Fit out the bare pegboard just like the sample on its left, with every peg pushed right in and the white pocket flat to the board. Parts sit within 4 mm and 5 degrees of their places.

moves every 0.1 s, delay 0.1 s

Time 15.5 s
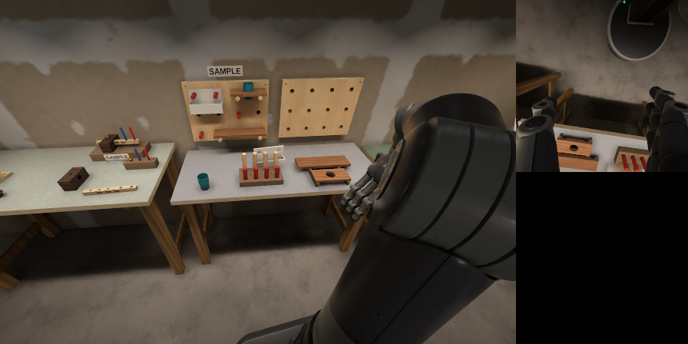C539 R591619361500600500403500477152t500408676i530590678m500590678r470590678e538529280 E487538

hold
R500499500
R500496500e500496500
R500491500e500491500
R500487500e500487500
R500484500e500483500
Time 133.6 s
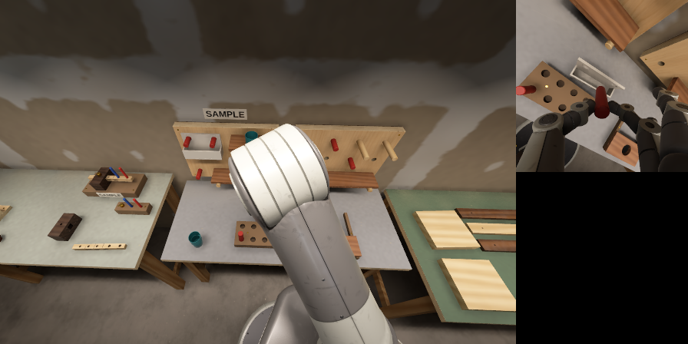C551 R519694372512586549578462549018t500478675i530594677m500519678r470594676e511547291 E528550

R531471525518495495500
R532472525518495495500
R532472526518495495500
R532473526518496495500
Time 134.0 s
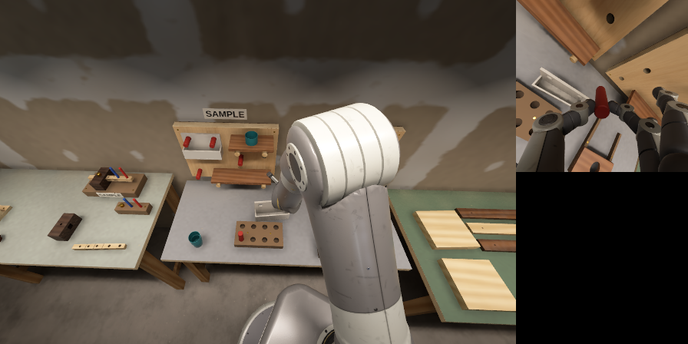C551 R533681384513569571571443542018t500478675i530594677m500519678r470594676e525543294 E528550

R532474526518496495500
R529476524518495495500
R526479521518495495500
R521485515518496495500
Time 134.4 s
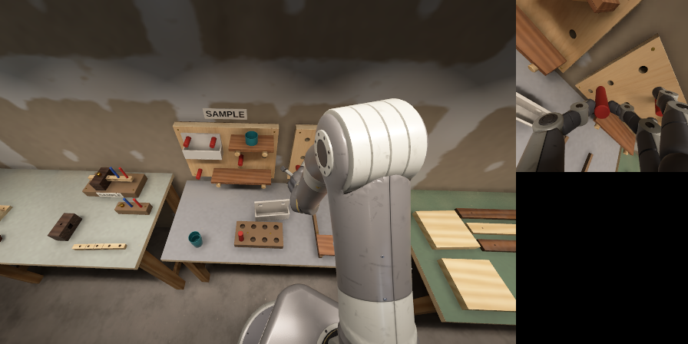C551 R547669395512547588563429529018t500478675i530594677m500519678r470594676e533546299 E528550

R515490511518496495500
R511493509518496495500
R510495508518496494500
R509496508517496494500
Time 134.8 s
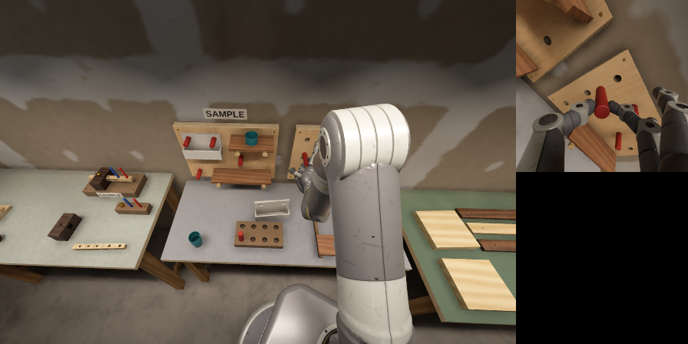C551 R553663401508518598555417511018t500478675i530594677m500519678r470594676e536556311 E528550

R509496509516496495500
R507497513513497497500
R505499517508498498500e504520515
R503499516504499498500e499513509
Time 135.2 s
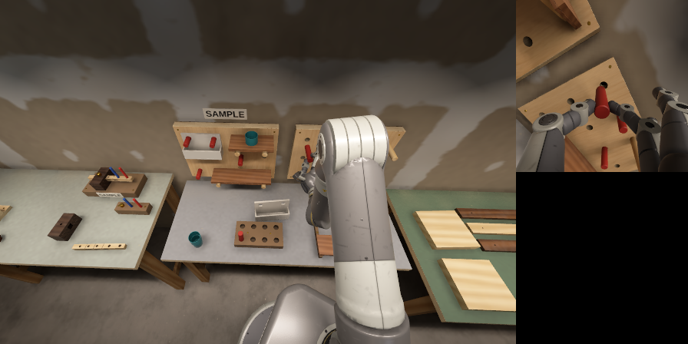C551 R556662406503499600550414498018t500478675i530594677m500519678r470594676e539566319 E528550

R501500511502499499500e498508505
R501500506e499503502
hold
hold
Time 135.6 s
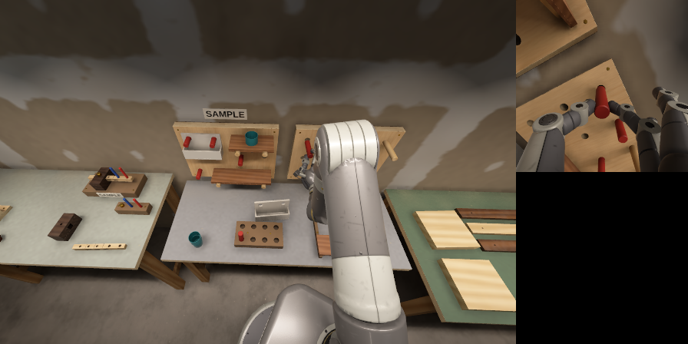C551 R556662410502497600550413497018t500478675i530594677m500519678r470594676e539568321 E528550

hold
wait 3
R500499501
R500499503
R501500504
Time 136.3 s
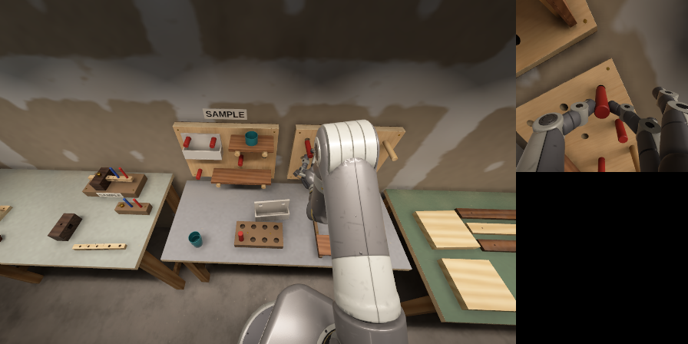C551 R556661410502497600550413497018t500478675i530594677m500519678r470594676e539568321 E528550

R501500504
R501500504
R501500505
R501500505
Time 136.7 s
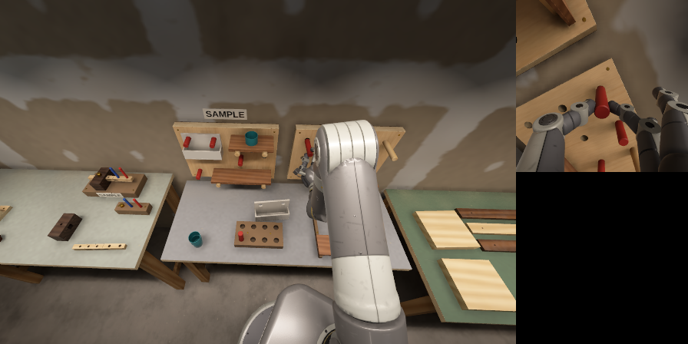C551 R557662412502497600550413497018t500478675i530594677m500519678r470594676e539569321 E528550

R501500505
R500500505
R500499505
R500499504
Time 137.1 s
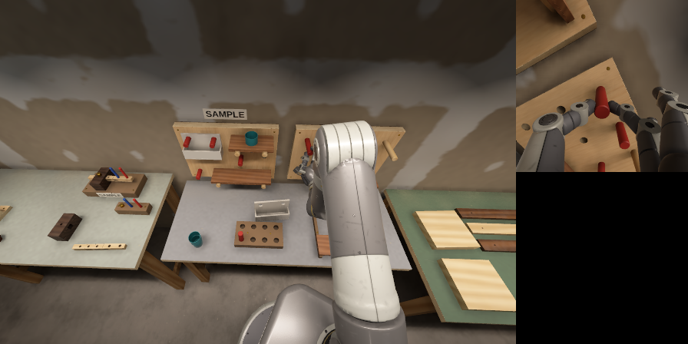C551 R557662415502497600550413497018t500478675i530594677m500519678r470594676e539569321 E528550

R500500504
R500500504
hold
hold
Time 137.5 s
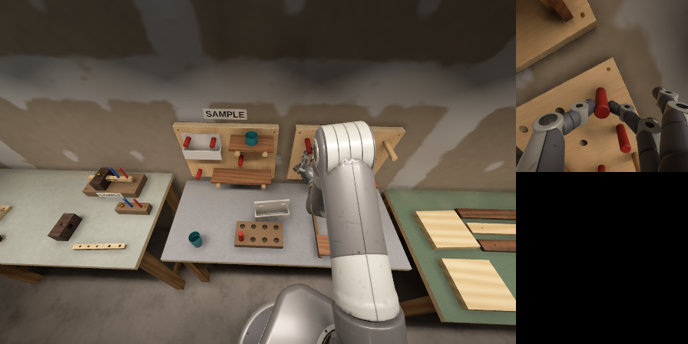C551 R557662416502497600550413497018t500478675i530594677m500519678r470594676e539570322 E528550

hold
R500500503t500517493m500471487
R500500506t500503499m500495498
R500500506t500499500m500501500
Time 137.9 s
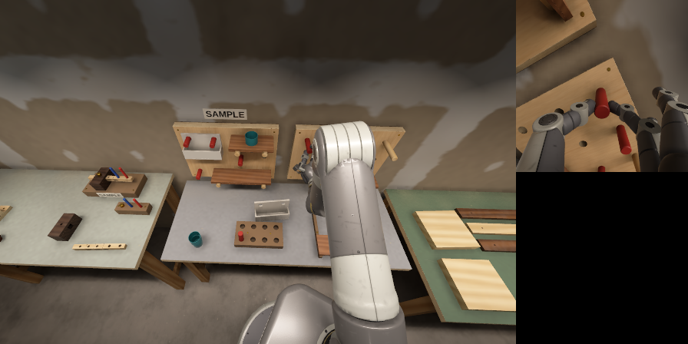C551 R557662418502497600550413496019t500477675i530594677m500519678r470594676e539570322 E528550

R501499506t500498500m500502500
R501500505t500497500m500502500
R501500503t500494500i500506497m500507500r500506498
R500500502t500489501i500517491m500510500r500518491
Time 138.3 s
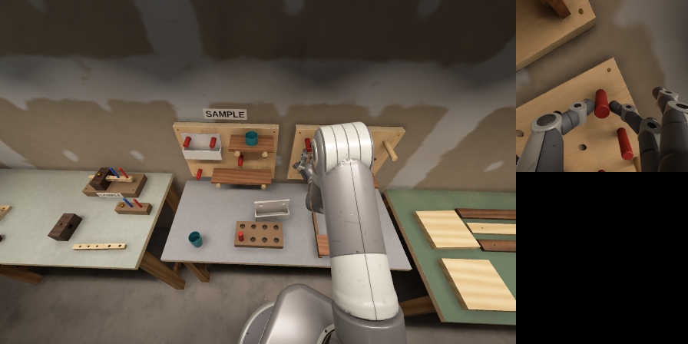C551 R557662420502497600550413497027t500473675i530595676m500523678r470596675e539570322 E528550

Rt500491501i500520488m500508500r500520489
R500500489t500496501i500516490r500518488
R499501476i500514489r500513490
R494507474i500510492r500509492
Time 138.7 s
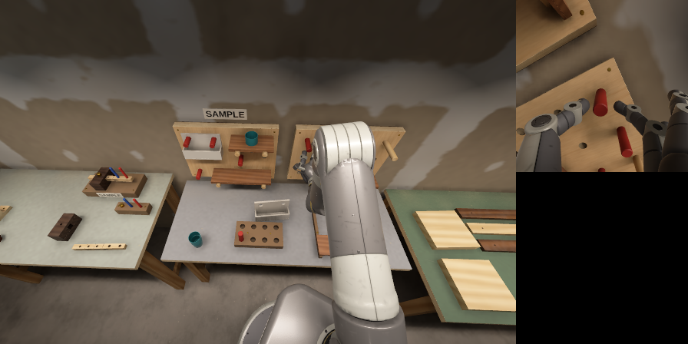C551 R557662413503498600550413497042t500466676i530619661m500531678r470620661e539569322 E528550

R490514480i500507494r500506495
R491515495e494512507
R493511508e493512506
R496506513i500501499
